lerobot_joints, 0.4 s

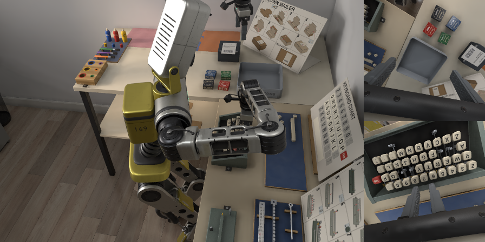R joints 101 16 -98 110 -82 82 -69, 343 1 88, 0 0 -100, 31 95 0, 20. L joints -13 129 26 88 128 -99 15, 388 392 316, 0 0 -100, 0 100 0, 110. Torso joints 377. Base. Camera 73 -932 1051, 1 73 -69, 99 -7 -7
{"right_j1.pos": 100.9, "right_j2.pos": 15.9, "right_j3.pos": -98.0, "right_j4.pos": 110.1, "right_j5.pos": -81.8, "right_j6.pos": 81.9, "right_j7.pos": -69.0, "right_grip.pos": 18, "left_j1.pos": -12.6, "left_j2.pos": 129.1, "left_j3.pos": 25.8, "left_j4.pos": 88.0, "left_j5.pos": 128.2, "left_j6.pos": -98.9, "left_j7.pos": 14.6, "left_grip.pos": 100, "t1.pos": 376.6, "forward.pos": 0.0, "left.pos": 0.0, "turn_left.pos": 0.0}

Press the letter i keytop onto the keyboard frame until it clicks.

{"right_j1.pos": 96.6, "right_j2.pos": 17.5, "right_j3.pos": -102.0, "right_j4.pos": 93.7, "right_j5.pos": -84.3, "right_j6.pos": 79.3, "right_j7.pos": -81.1, "right_grip.pos": 18, "left_j1.pos": -12.6, "left_j2.pos": 129.1, "left_j3.pos": 25.8, "left_j4.pos": 88.0, "left_j5.pos": 128.2, "left_j6.pos": -98.9, "left_j7.pos": 14.6, "left_grip.pos": 100, "t1.pos": 376.1, "forward.pos": -0.1, "left.pos": -0.1, "turn_left.pos": 0.0}
